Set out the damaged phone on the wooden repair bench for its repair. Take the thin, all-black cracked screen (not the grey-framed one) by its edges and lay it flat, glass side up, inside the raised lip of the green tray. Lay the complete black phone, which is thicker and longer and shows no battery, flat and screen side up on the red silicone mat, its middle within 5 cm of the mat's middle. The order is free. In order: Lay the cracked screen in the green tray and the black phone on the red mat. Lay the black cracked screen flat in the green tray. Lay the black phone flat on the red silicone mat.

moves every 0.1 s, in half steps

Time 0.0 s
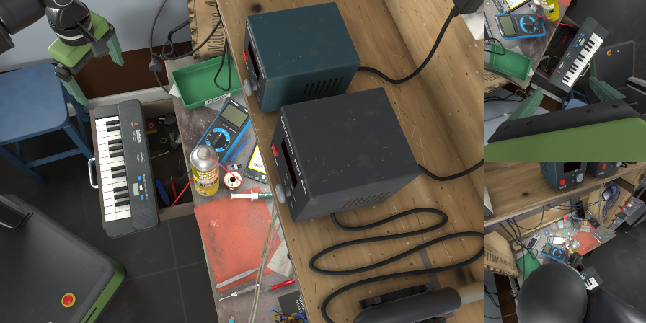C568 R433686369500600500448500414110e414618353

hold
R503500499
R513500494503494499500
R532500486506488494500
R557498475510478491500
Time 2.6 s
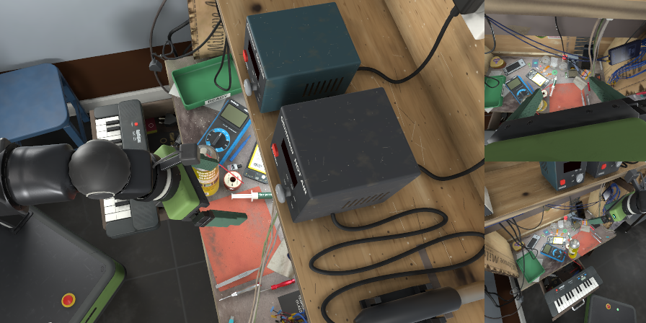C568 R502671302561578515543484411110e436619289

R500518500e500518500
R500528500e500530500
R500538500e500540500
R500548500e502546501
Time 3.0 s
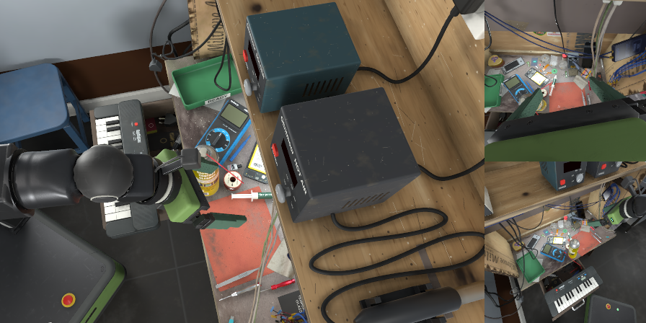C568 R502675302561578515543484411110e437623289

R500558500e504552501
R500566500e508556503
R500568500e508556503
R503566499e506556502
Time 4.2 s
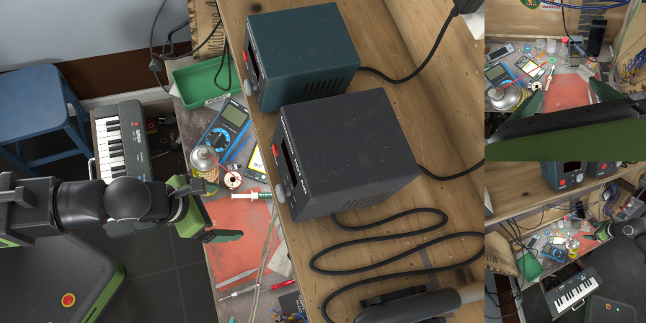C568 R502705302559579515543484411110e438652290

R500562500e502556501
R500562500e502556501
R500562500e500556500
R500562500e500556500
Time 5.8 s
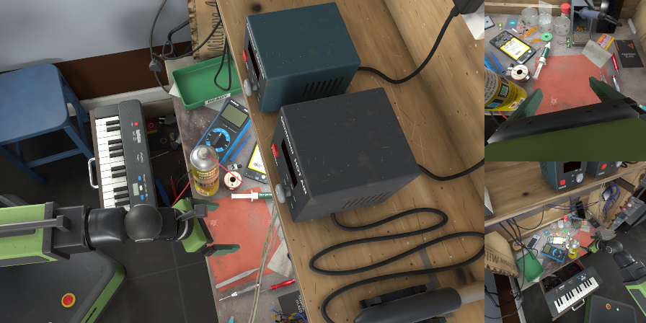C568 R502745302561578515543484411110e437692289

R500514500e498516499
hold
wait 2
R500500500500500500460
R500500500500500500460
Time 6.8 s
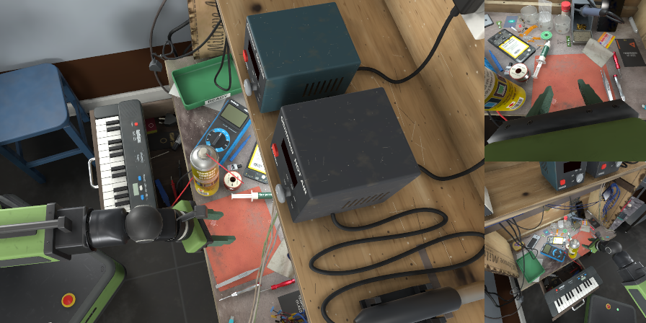C568 R503745303561578515543484411053e437693290

R540474518498484482467
R556462528496476473500
R567450532495472466500
R576440530492472461500
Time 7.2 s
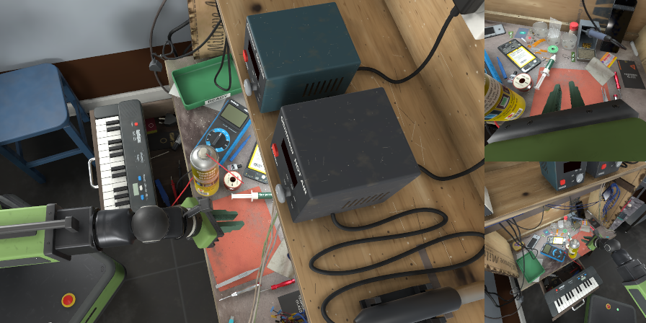C568 R511740307569570522551475418020e440693289

R579434527487472458500
R584432520480474455500
R583442510470476458500
R581450498461478461500
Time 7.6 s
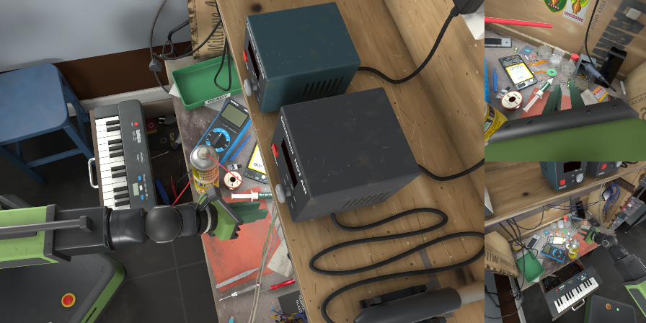C568 R525730310580554527555453430020e447693290

R571468491453480469500
R562482485447482475500
R557496482444484483500
R562496475446490486500
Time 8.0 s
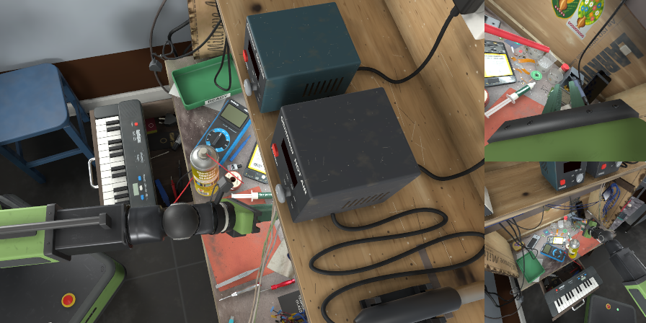C568 R537726308585548521552427455020e455693291

R576492465458502488500
R587482462477514488500
R583476467506524489500
R570476473530530491500
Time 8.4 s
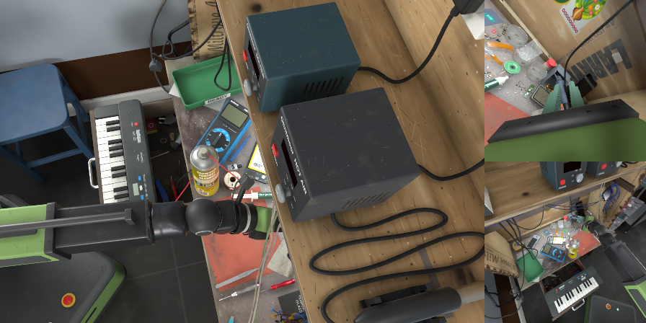C568 R551724303589545509546418466020e467693293

R558472478548532491500
R548476483553530493500
R548478483555528494500
R548484483556526496500
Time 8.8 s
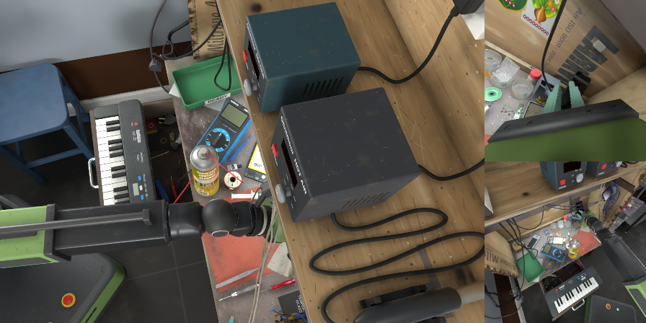C568 R559720300591540505535428440020e474693293

R556484479556524496500
R560494478557522501500
R568502475558520505500
R574516468556518511500
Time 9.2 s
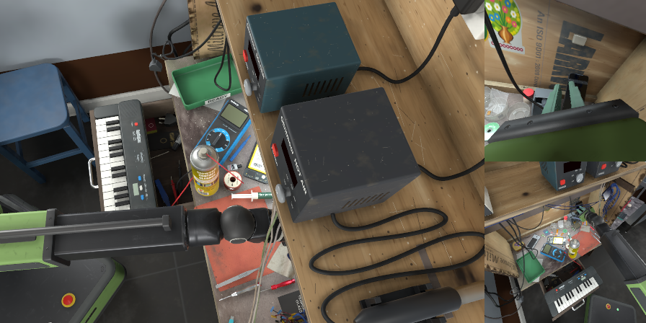C568 R569719296593537505524453415020e484693290

R568534456552516520500
R556546447546512526500
R533552448538504530500
R512554458529496531500
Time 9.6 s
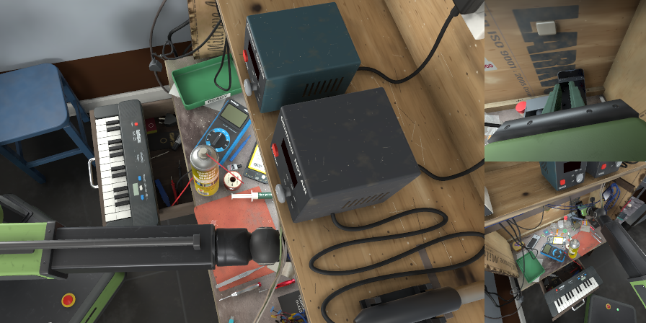C568 R581725287587548511519487403020e497693280

R497548467520494528500
R494532479512494519500
R497518490507496511500
hold
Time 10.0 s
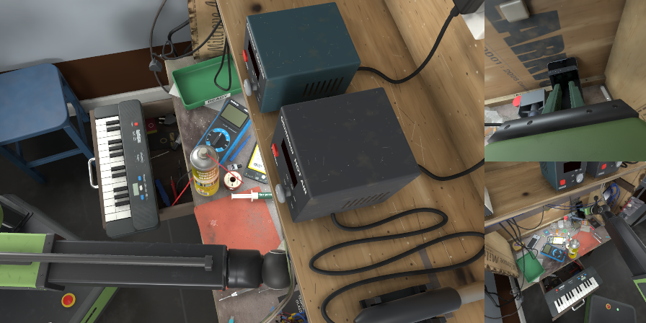C568 R581732283580557519523499403020e502693271

hold
hold
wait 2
R500500500500500500540
R500500500500500500540
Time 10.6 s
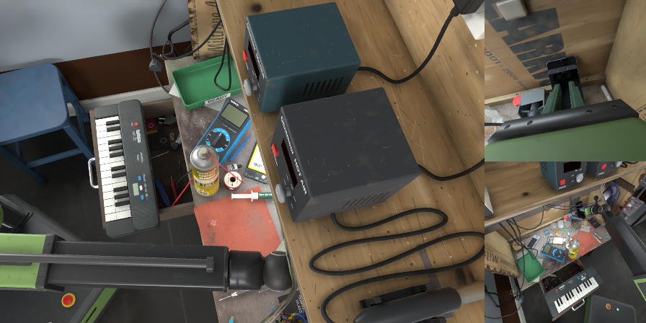C568 R581732283579558519523500403025e502693271

R500500500500500500540
R500500500500500500540
R500500500500500500533
hold
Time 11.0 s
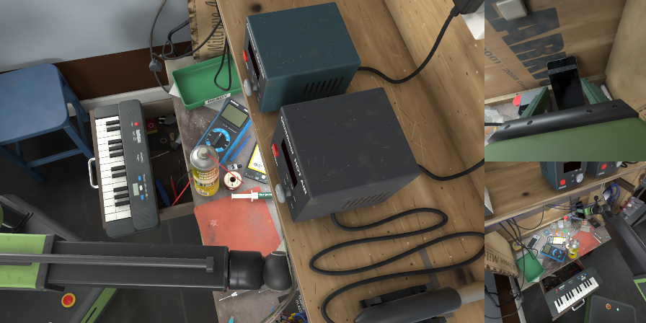C568 R581732283579558519523500403083e502693271

hold
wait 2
R501504498499500502500
R504504499
R509512499498500506500
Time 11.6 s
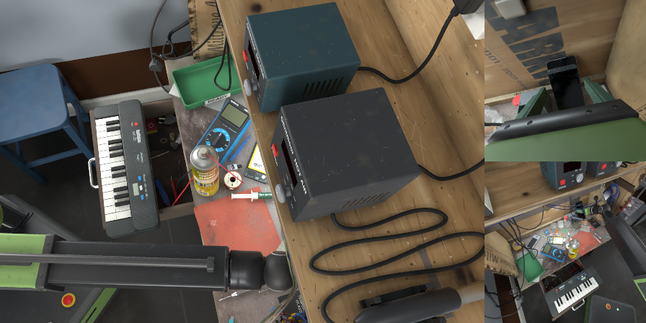C568 R581733283579558519523500403087e503693271

R513516505497498508500
R519516506497498508500
R522512503498500506500
R522506503
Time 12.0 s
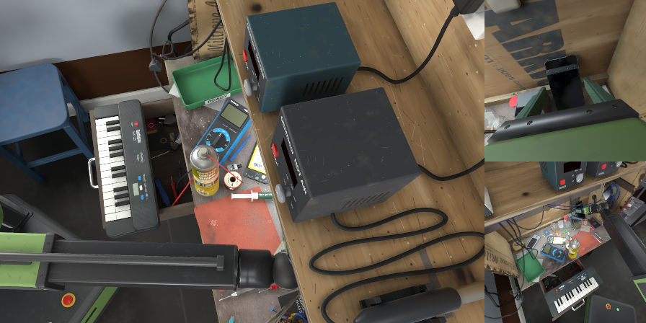C568 R584735284576562519524500403087e507693272

R518504504499500502500
R511502504
R508502503
R504500501
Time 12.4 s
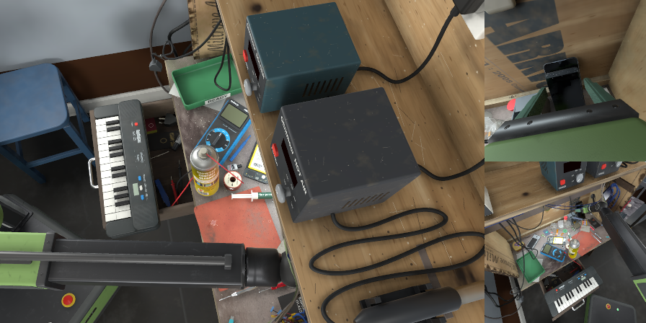C568 R586735284576562519524499403087e510693272

hold
hold
R502500501500502500496
hold
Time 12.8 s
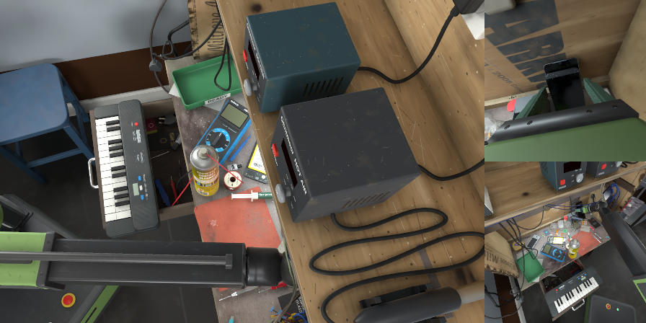C568 R587735284576562518524500403083e511693272

R502500501500502500496
R502500501500502500496
hold
R500500500500500500496
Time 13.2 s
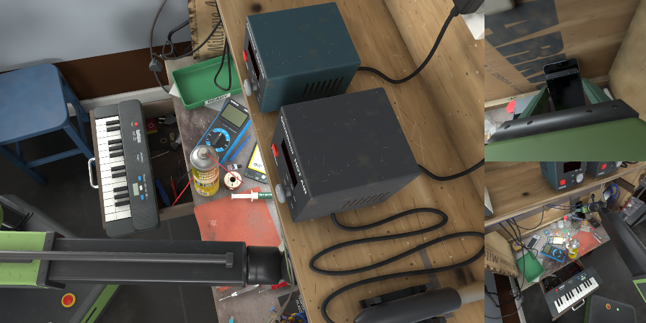C568 R587735284576563517523499403076e511693273

hold
R500500500500500500496
hold
R500500500500500500496
R500500500500500500505
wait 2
R500500500500500500514
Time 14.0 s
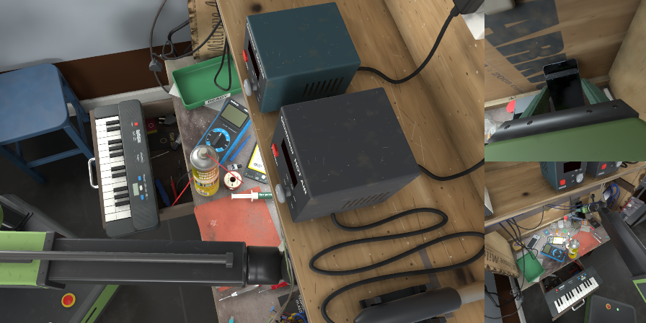C568 R587735284576563517523499403076e511693273

R500500500500500500505
hold
hold
R498500499
hold
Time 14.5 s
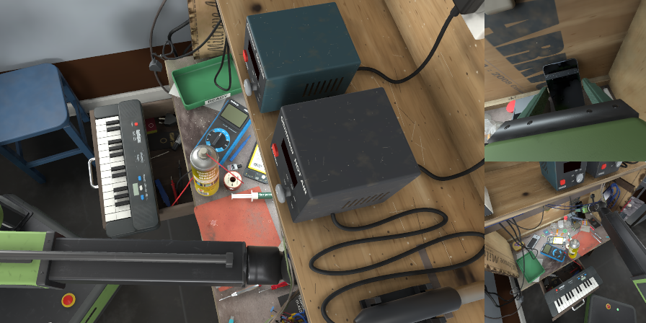C568 R587735284576563517523499403081e511693273

R496500499
R498500499
hold
hold
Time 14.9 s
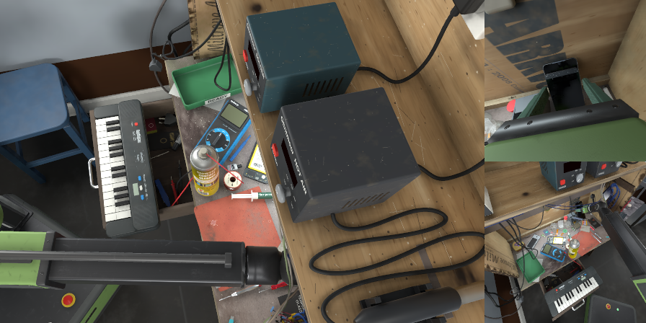C568 R586735284576563517523499403081e510693273

R500500500500500500496
hold
R500500500500500500496
hold
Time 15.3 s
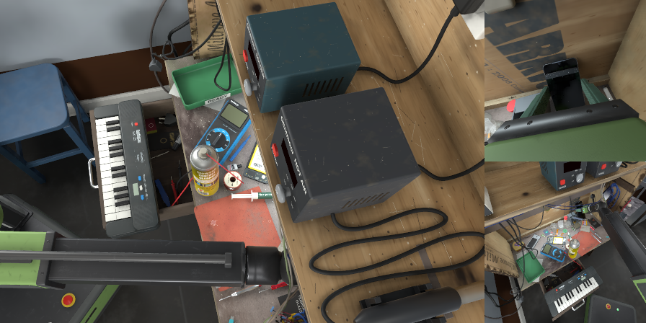C568 R586735284576563517523499403074e510693273

R500500500500500500496
hold
R500500500500500500496
R500500500500500500505
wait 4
R498496499501500498500
R496492499501500496500
R491486497503500492500
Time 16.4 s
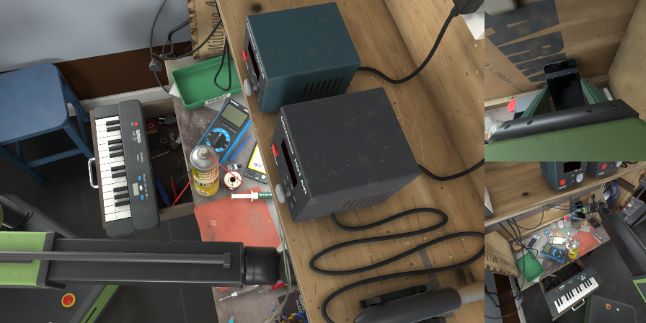C568 R586735284577562518523499403073e510693273

R486478497504500489500
R481470494503502484500
R480462491505506480500
R485448488505510474500
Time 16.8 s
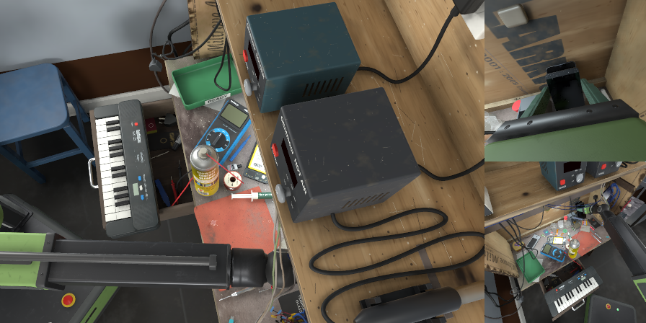C568 R583731283581555518522500402073e504693272

R489438488506514470500
R489428490505516466500
R485426495503516465500
R475432504492512468500
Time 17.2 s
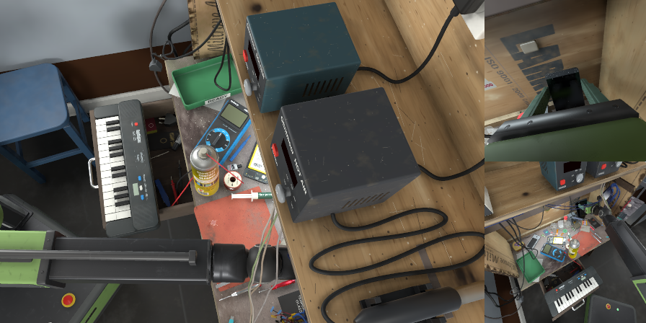C568 R580718281592537511512499401073e495693274

R469440517476506471500
R467460529463500479500
R469476534454496486500
R471488535448494493500
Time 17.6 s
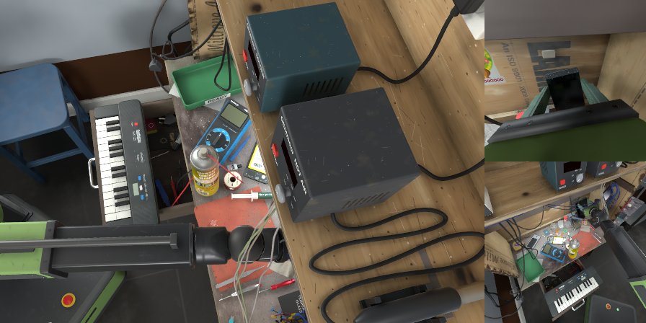C568 R575712286596527504511475404073e486693282

R473496531446494496500
R469502528445494500500
R469502529447492501500
R466504526446492503500
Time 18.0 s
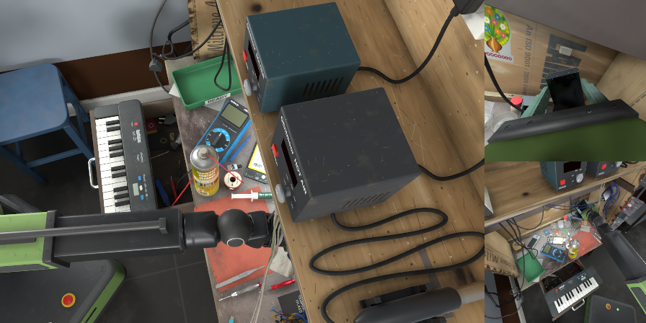C568 R570712291596527499514445417073e481693289

R466504524446492503500
R466506520446492505500
R465504515446492505500
R466500512446492503500
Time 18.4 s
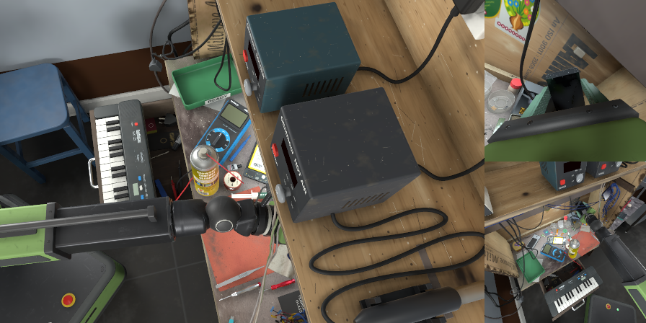C568 R563712295596528495520422441073e475693295

R466498505446492503500
R469496504444490502500
R470494502444490502500
R471488498445490500500
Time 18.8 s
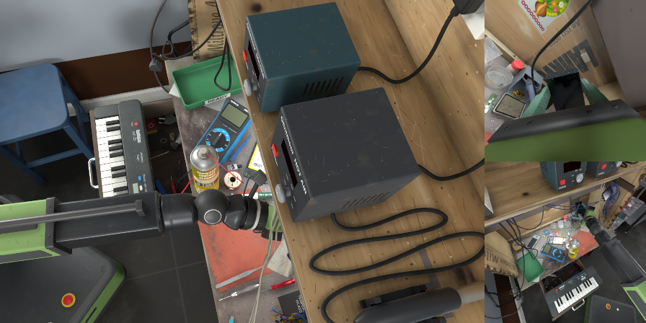C568 R558712296596527491523407471073e470693298

R471486498448490499500
R470486496448490499500
R468488495447490501500
R463486490445490500500
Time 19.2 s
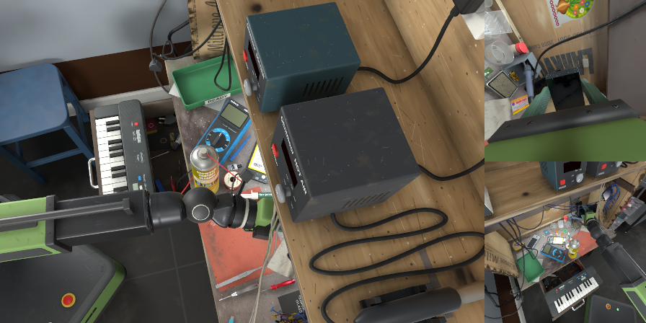C568 R552709295596524489524403504073e464693298

R457490489449490501500
R441508494470490507500
R429524499496492511500
R428536501523496514500
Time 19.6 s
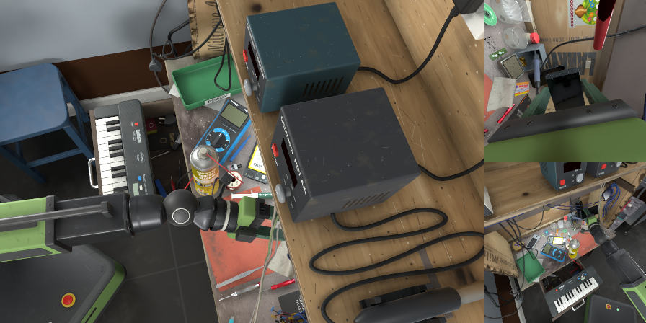C568 R542711294596526490527406519073e454693297

R438538502540500514500
R449536506550504513500
R455536514554504514500
R459534520554504514500
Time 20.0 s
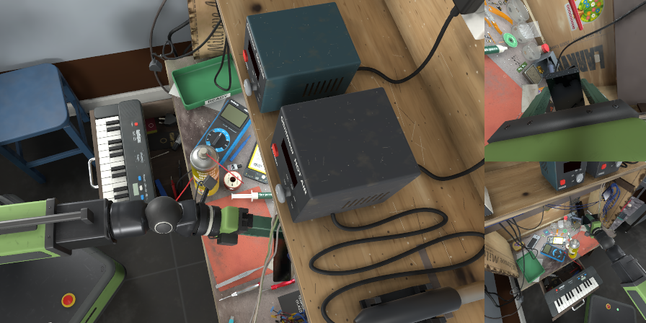C568 R533717295594535498535407491073e446693294

R462530523554504514500
R466526520552506514500
R466524520552506514500
R468516525553504512500
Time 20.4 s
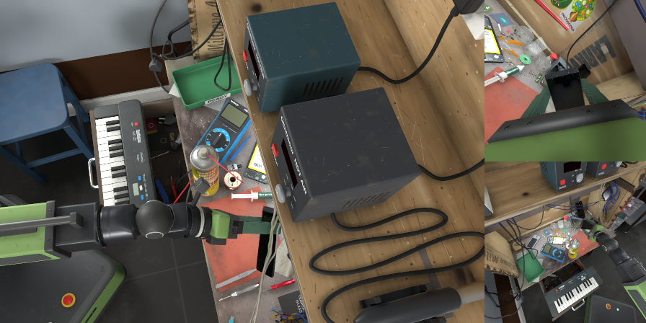C568 R527721299591542507541418461073e441693291

R470512526553504512500
R472508526551504511500
R471508528547502512500
R477506524537502510500
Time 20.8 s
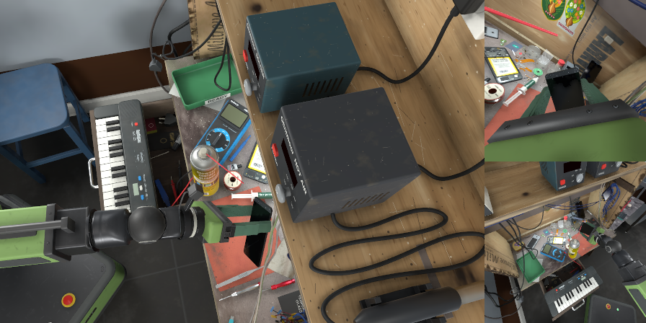C568 R522723303588544517544434439073e438693289

R485502518525500507500
hold
hold
hold
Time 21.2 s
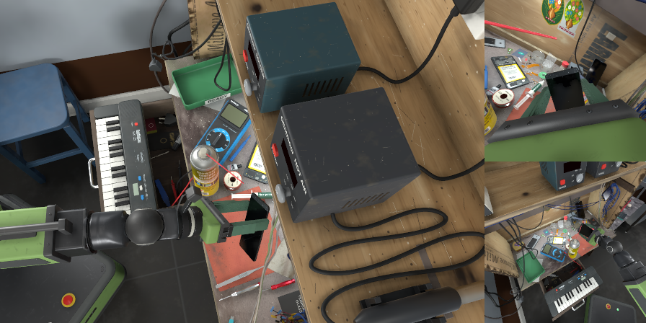C568 R520723306587544522546442432073e437693288

hold
R500496500
R500482500e500484500
R500464500e500466500
R500446500e498450499
R500436500e496446499
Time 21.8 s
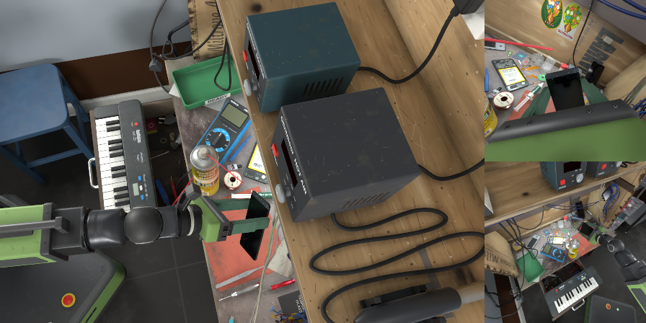C568 R520719306587544522546442432073e437689288

R500434500e496444499
R500438500e498444499
R500452500e502446501
R500470500e502466501
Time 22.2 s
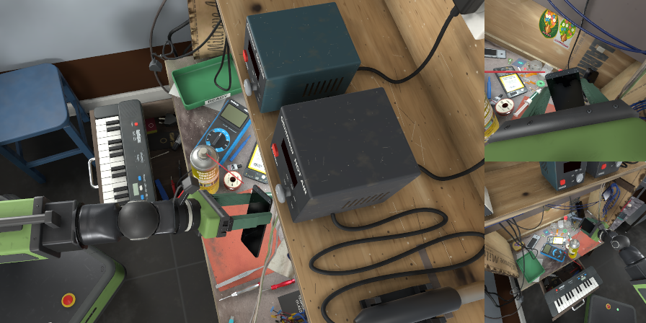C568 R520708306588543522545442432073e437679288

R500488500
hold
hold
hold
R496508499497500503500
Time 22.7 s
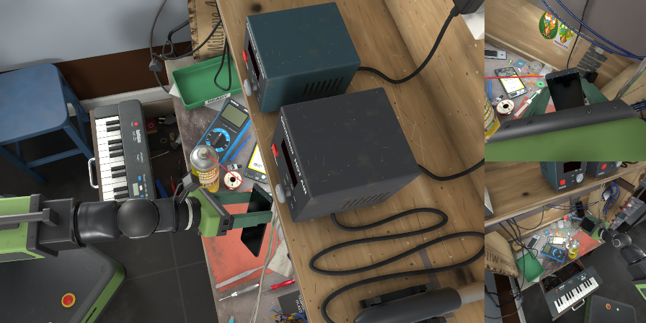C568 R520706306587544521546442433073e437677288

R491516501492498506500
R480534502483496513500
R473548499473494518500
R465560492464494524500
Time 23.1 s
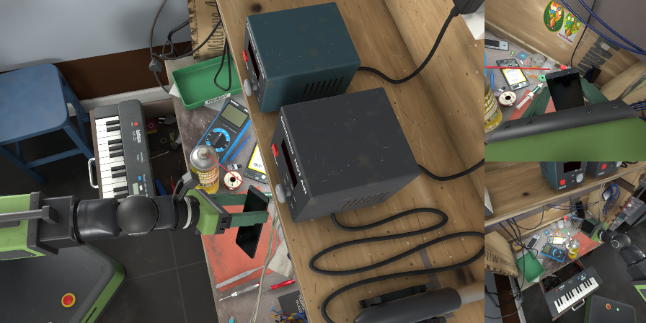C568 R518710306585549520550440437073e436677290

R457568483459494528500
R449572470453496532500
R443568455448500535500
R437562438441504537500
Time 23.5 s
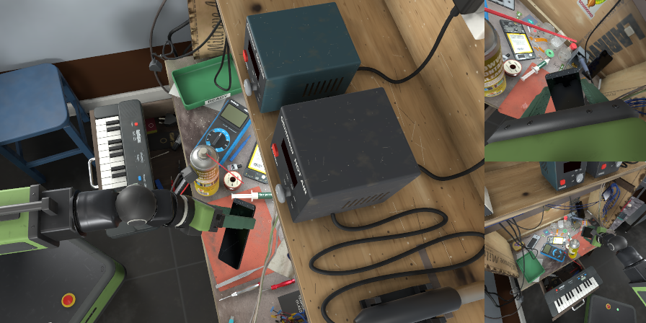C568 R509723302573568505563435458073e436677294

R425552422433508541500
R408540418430514544500
R391522424429518546500
R368512459439522549500
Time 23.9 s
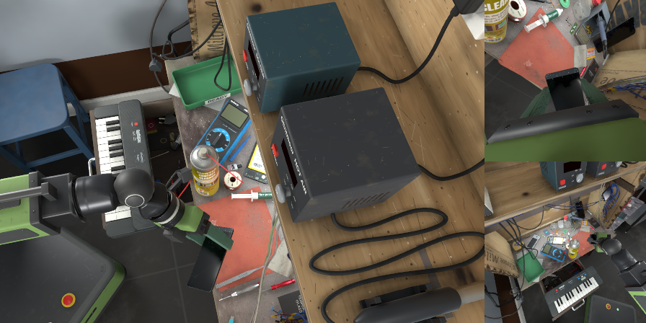C568 R497730290557579477576439476073e434677302

R355506503451520551500
R355514552470512551500
R364522587487500550500
R385530613500482549500
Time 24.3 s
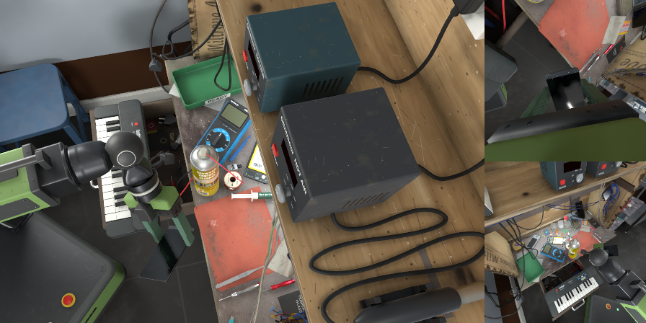C568 R470732294527582451590460484073e428677318

R401534629509468548500
R416536640516452546500
R422536647520440545500
R435534647522430539500
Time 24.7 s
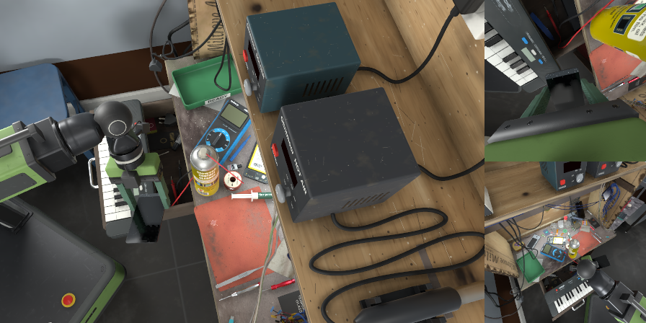C568 R454738317515591461599486507073e422677331

R443528647524424534500
R458522640523420527500
R471516615519432519500
R484510571513458511500
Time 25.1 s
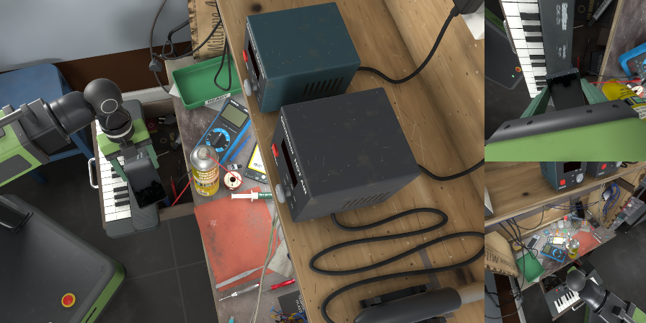C568 R446742340512597478588500548073e417677341

hold
hold
hold
hold
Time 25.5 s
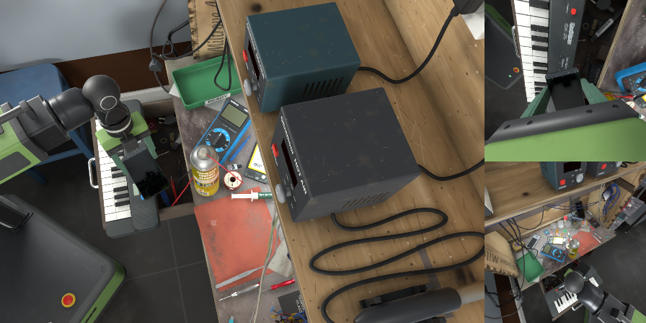C568 R445742344512598482584500555073e417677342

R490500505501500503500
R477502518504498506500
R464504530508496509500
R473504524
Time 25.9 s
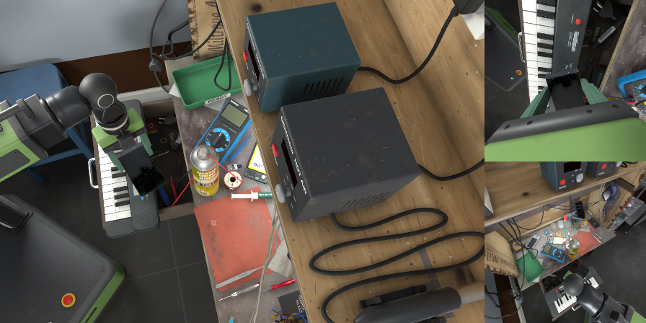C568 R441743347509598484583501556073e415677343

R485502512
hold
hold
R501500509502492501500
